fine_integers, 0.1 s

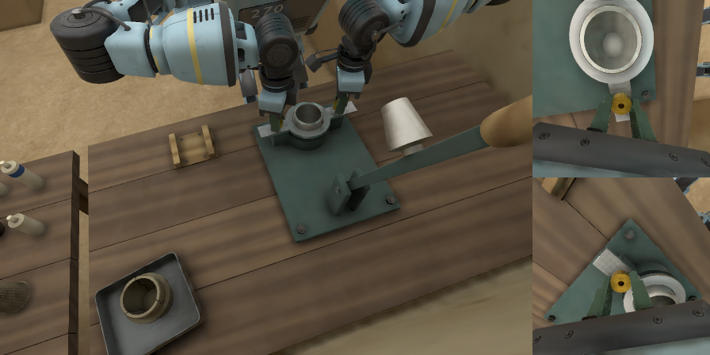R 439 -132 81, 1 1 -100, -84 55 -1, 27. L 438 32 82, -1 0 -100, -93 38 1, 27. Base. Camera 854 -270 602, -47 11 -88, 30 95 -4
43941,-13162,8080,-14883,27519,-7,2699,43797,3166,8220,17508,-25990,-19,2708,0,0,0

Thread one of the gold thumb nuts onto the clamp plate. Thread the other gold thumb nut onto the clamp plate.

43940,-13159,7780,-12051,28872,-27,46,43815,3263,7920,14817,-27615,-31,38,-10,6,0
